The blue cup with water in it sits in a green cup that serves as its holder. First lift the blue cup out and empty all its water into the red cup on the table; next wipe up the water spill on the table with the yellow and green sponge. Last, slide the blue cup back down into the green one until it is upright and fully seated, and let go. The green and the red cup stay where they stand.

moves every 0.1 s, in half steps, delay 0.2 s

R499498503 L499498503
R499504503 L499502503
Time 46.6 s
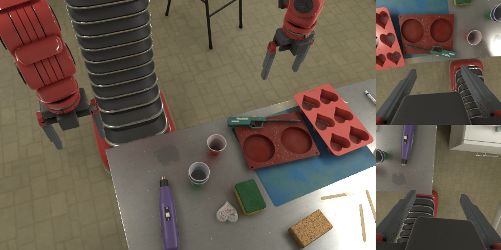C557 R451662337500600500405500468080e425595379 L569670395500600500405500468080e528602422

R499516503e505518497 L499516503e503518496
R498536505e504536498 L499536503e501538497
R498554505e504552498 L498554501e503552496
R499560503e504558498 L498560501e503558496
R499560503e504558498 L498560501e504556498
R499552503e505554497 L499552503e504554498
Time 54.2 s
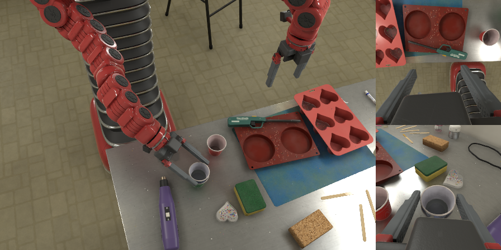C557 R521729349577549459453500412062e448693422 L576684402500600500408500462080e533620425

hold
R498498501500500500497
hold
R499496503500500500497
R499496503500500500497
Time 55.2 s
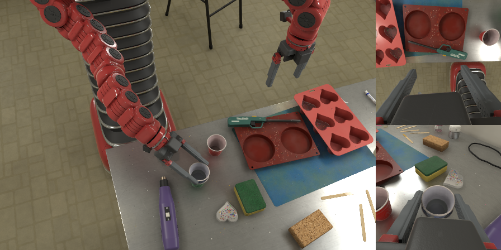C557 R522729349577550460453500412056e448693422 L576684402500600500408500462080e533620425

R498492501
R499484503499500498497
R498470501
R499452503
R499438503
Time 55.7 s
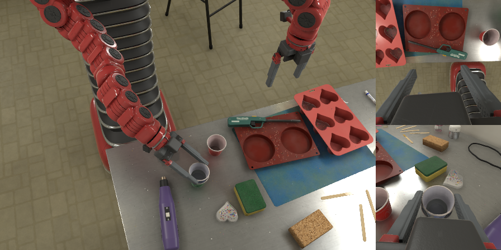C557 R521728349577550460453500412055e448693423 L576684402500600500408500462080e533620425

R500430504498498501500
R501432511497494504500
R507444521495486507500
R510462537493478513500
R513480547490470516500
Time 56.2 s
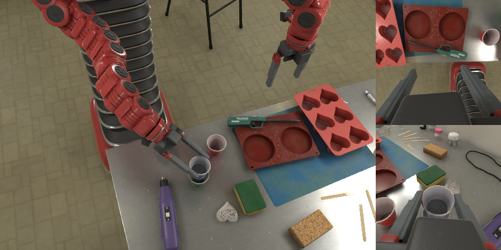C557 R522717350577550460455499411055e451687424 L576684402500600500408500462080e533620425

R518496561490462519500
R518504565488460520500
R517508568488458520500
R515506564488460520500
R513506556491466518500
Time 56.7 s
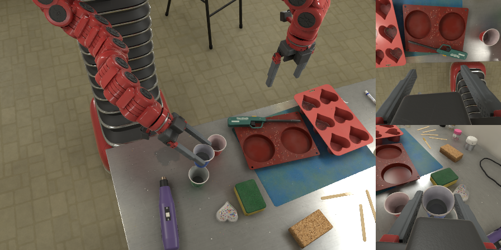C557 R525714359578557473475489404055e454684424 L576684402500600500408500462080e533620425

R509504543494474514500
R507502530496482509500
R502500517
hold
hold
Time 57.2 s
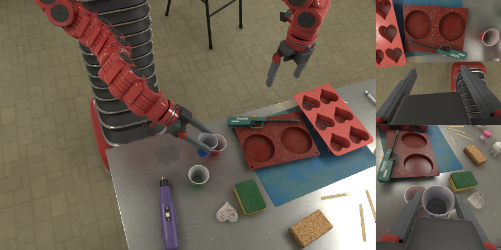C557 R527716369576564485496482402055e455683423 L576684402500600500408500462080e533620425

R498496501500498500500
R498496501
hold
hold
R499500503496500505500
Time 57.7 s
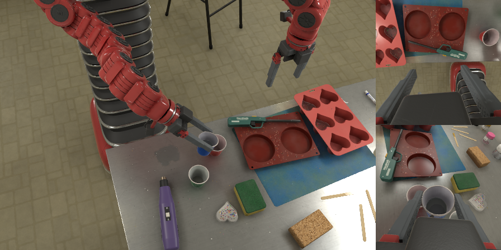C557 R527716369576564486498481402055e455683423 L576684402500600500408500462080e533620425

R500504504491500509500
R503512505482500518500
R506518508477502525500e536494531
R507520510472502533500e545492540
R507520510467502537500e550492548
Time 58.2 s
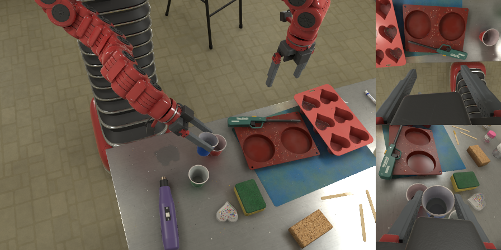C557 R528717369572567483499476403055e458682425 L576684402500600500408500462080e533620425

R506516508466500538500
R504514507464500539500
R504512507465500536500
R502510508467500535500
R501506506469500532500
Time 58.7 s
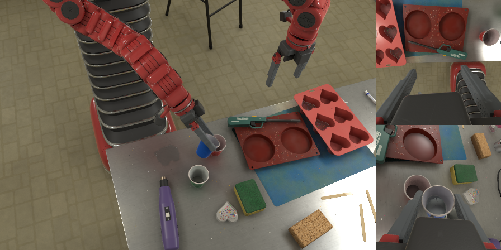C557 R529721370554578467508456410055e468682435 L577684402500600500408500462080e533620425

R501504506471502531500
R503500505470502529500
R503498505472500528500
R504496507472500528500
R503494505473500530500
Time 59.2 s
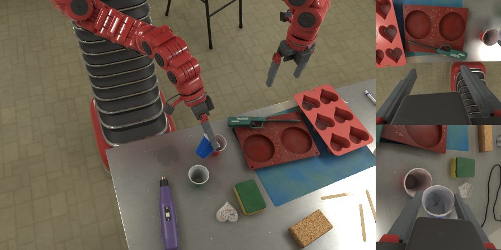C557 R530723371536579450519442421055e474683442 L577684402500600500408500462080e533620425

R504494507473500530500
R504494507471500531500
R505494509469500532500
R506492511469500532500
R505490509467500533500
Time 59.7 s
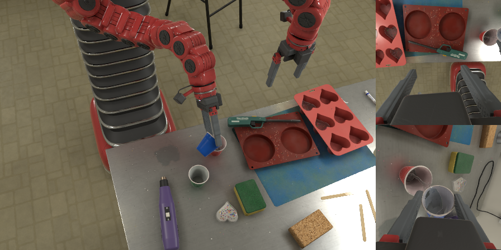C557 R531723372520574436533433433055e480683447 L577684402500600500408500462080e533620425

R506492511467500533500
R506492511466500534500
R508492512465500536500
R508492512467500535500
R508494512468500534500
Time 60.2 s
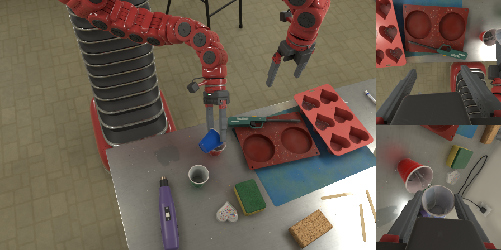C557 R533722374504561421549429448055e487684453 L577684402500600500408500462080e533620425

R505494509474500527500
R502494508481500519500
R498496505490500512500
hold
hold
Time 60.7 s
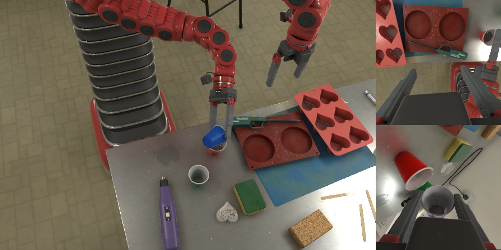C557 R535721375493544410563432462055e494681455 L577684402500600500408500462080e533620425

hold
hold
hold
hold
hold
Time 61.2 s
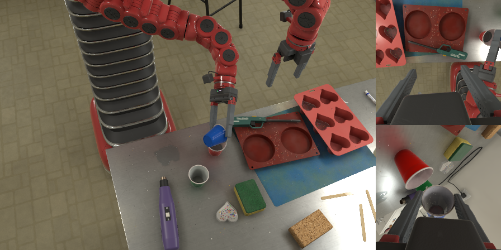C557 R535721375492543410564433462055e495681455 L577684402500600500408500462080e533620425

hold
hold
hold
R496496500503500494500
R495494498510500488500
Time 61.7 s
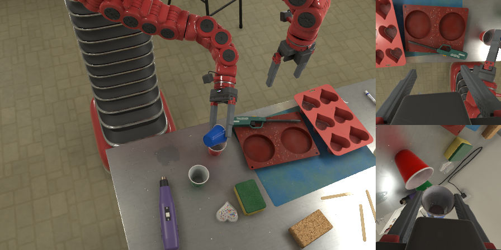C557 R535721375492543410564433462055e495681455 L577684402500600500408500462080e533620425

R491490496519500476500
R487486493530500466500 L496496500
R480482488540500456500 L496498497
R476480483547500448500 L497500490497500499500
R473478478551500442500 L501506479492500497500
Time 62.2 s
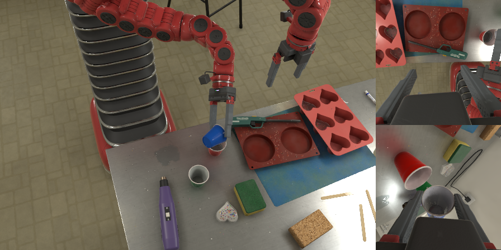C557 R534720375499554416555430454055e489683454 L577684402500600500408500462080e533620425

R472478476555500440500 L502510465489500497500
R470476473556500439500 L505514448484502495500
R466476470556502439500 L505518432480502492500
R458474468552504439500 L509522414475502491500
R448476466548506441500 L509526401471502488500
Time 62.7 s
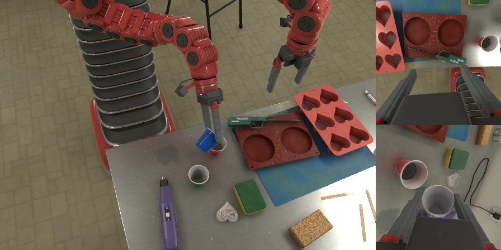C557 R529717371525576440528435429055e477680443 L577687395501600495407499462080e534619424

R424476463540512443500 L507530393468504487500
R403478460533520447500 L503532393468504487500
R374482457525530453500e423516482 L494540397468504487500e486594489
R355488456519538459500e428520497 L484544405469502489500e477602487
R340490452514542461500e428522501 L472552411471504488500
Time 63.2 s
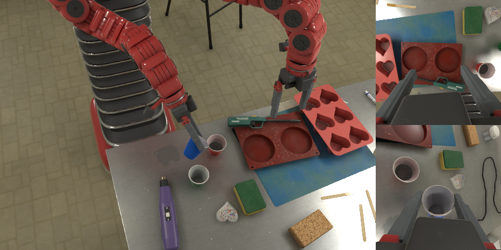C557 R516713364552575460499453412055e462681434 L579693376507597477407499464080e534622421

R331492453512546462500e430520500 L457560412473506487500
R329492453513546464500e432516495 L448562426476504488500
R328492454513546464500e434510489 L442566436477502490500
R327494453513546464500e435504480 L434572442479502490500e443528487
R327494453511546465500 L432572447480502492500
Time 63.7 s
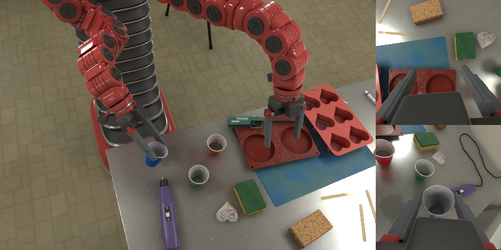C557 R484711354558564450462467414055e448684435 L573705359513591461406499466080e526637419

R328492452511546465500e427510468 L434568451483502493500
R329492453511546465500e423514465 L438562455483502493500
R340492457510542468500e425512464 L447552462486500494500
R359490463509538470500e429516467 L455542469488500495500
R391492473509530478500e441514474 L466530477491500496500
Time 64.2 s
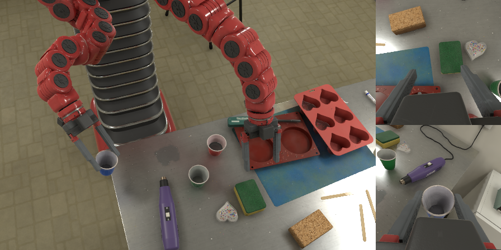C557 R450710345555554436431487429055e434686429 L561719349516585450405499468080e517642417

R423494482505522484500e459510481 L477520485
R455496492 L485512492495500498500
hold
hold
R498498501
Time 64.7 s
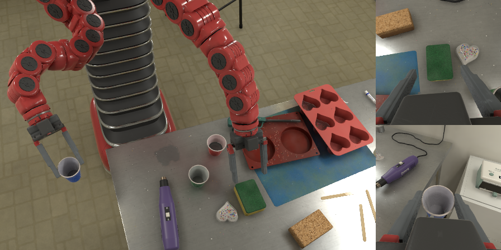C557 R432709340550550429419499442055e426688426 L555725344518582446405500468080e515644415

hold
hold
hold
L501496502
R502498504
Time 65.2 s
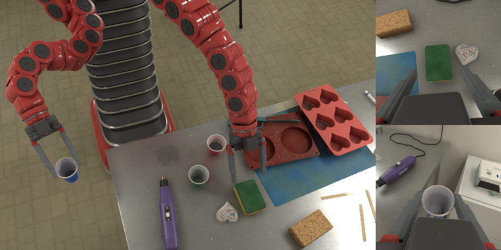C557 R431709340550550429419500442055e426688426 L555725344518582445405500468080e515644415

L504496503
hold
R501498502
hold
hold
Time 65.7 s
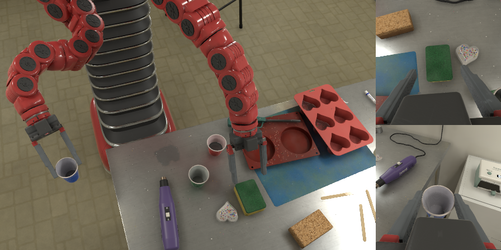C557 R431709340550550429419499442055e426688426 L556725344518582446405500468080e515644415

L501506497500502500500
L502518490
L508538480
L510556472
L512568471
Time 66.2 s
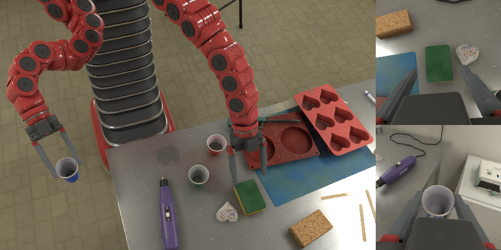C557 R431709340550550429419499442055e426688426 L556727343518582446405500468080e516646414

L509570473500502500500
L501564481
L499550485
L496540493
L499522494
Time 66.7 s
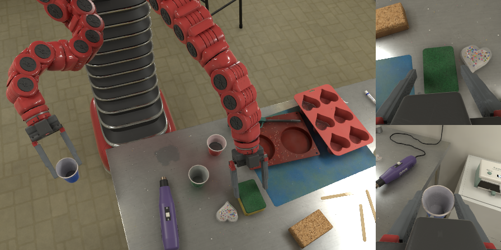C557 R432709340550550429419499442055e426688426 L558739337518582446405500469080e520661411

L499512498
hold
hold
L500498504500500500470
hold
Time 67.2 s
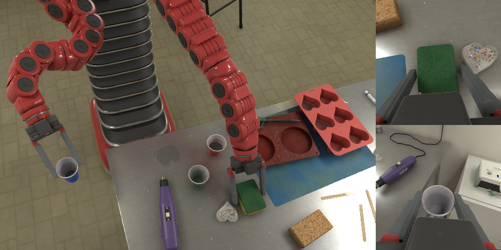C557 R432709340550550429419499442055e426688426 L558744336518582446405500469080e522665412

hold
hold
hold
hold
hold
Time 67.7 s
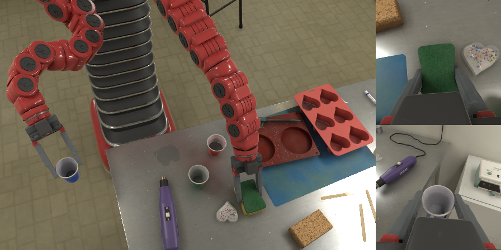C557 R432709340550550429419499442055e426688426 L558744336518582446405500469052e522665412

hold
hold
hold
L496498505
hold
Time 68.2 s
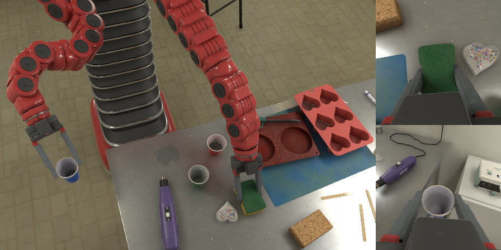C557 R432709340550550429419499442055e426688426 L558744336518582446405500469052e522665412

hold
L498498505
hold
hold
hold
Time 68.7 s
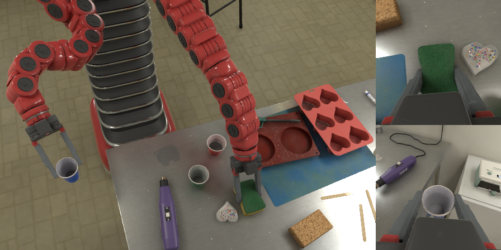C557 R432709340550550429419499442055e426688426 L558744336518582446405500469052e522665412

Le501520506
Le500534513
Le501542520
Le506540520
Le509536518
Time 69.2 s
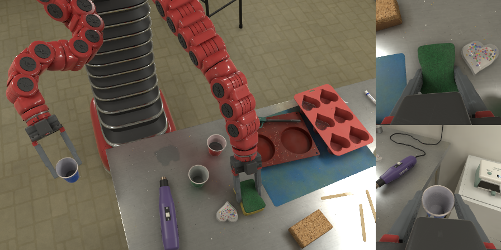C557 R432709340550550429419499442055e426688426 L558744336518582446405500469052e521669413

Le510530515
hold
Le511520508
hold
Le513514507
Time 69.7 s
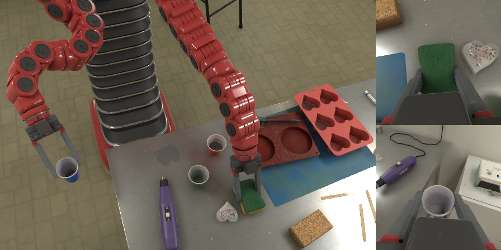C557 R432709340550550429419499442055e426688426 L558744337518582446405500469052e523676417

hold
hold
Le510504502
hold
hold
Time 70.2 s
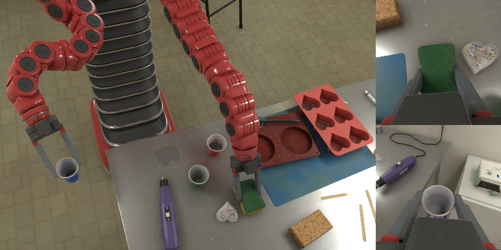C557 R432709340550550429419499442055e426688426 L558744336518582446405500469052e524678418

hold
Le511494499
hold
Le515488499
hold
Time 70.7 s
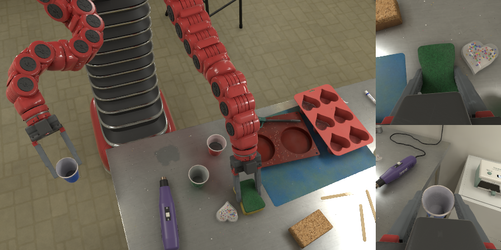C557 R432709340550550429419499442055e426688426 L558744337518582446405500469052e525679419

L498496501498500501497e516480501
L498488501e512482501
L498476501500500500497e505484497
L493456504
L488436506500500500497
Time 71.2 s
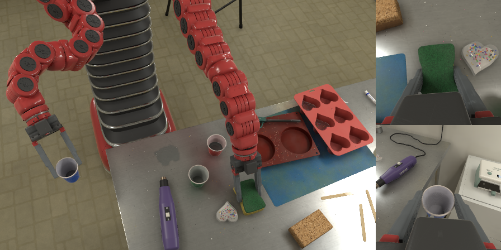C557 R432709340550550429419499442055e426688426 L558743336518582445405500469051e527678420

L470418511
L450410517500500500497
L425416525
L407430533500500500497
L392450540
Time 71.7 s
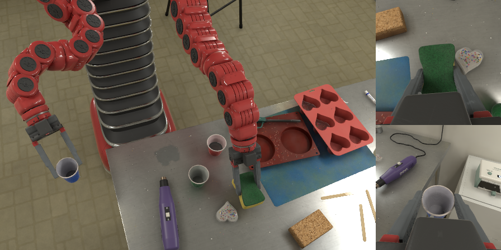C557 R432709340550550429419499442055e426688426 L553730339518582446405500469049e519679422

L382472546502500499497
L375484547e384524524
L371494547503500501497e381522528
L367498549
L370498549501500502497
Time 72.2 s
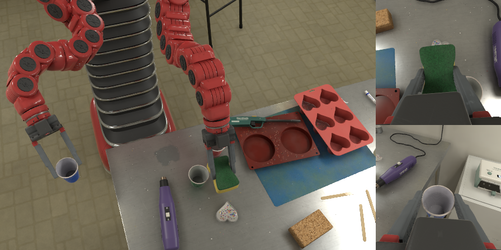C557 R432709340550550429419499442055e426688426 L531722347518582445405500469047e498684427

L367498549
L368502550502500499497
L369496548
L368500550502500499497
L374506548
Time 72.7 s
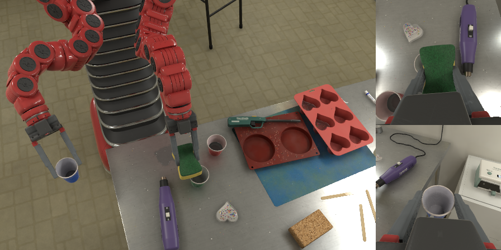C557 R432709340550550429419500442055e426688426 L506722356517582445405499469046e476688436

L382514546502500499497
L399532539
L419548531500500500497
L445554524
L465546516500500500497
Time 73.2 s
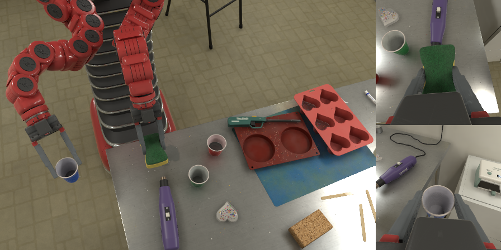C557 R431709340550550429419500442055e426688426 L482725365518582446405500469045e460692446

L482528509
L491514505500500500497
hold
L499500503498500501497
hold
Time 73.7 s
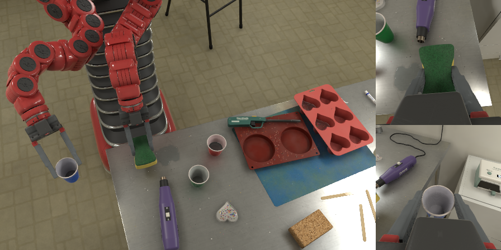C557 R431709340550550429419500442055e426688426 L477733367518582446405500469044e457695450

hold
L501496502500500500497
hold
L502496499
hold
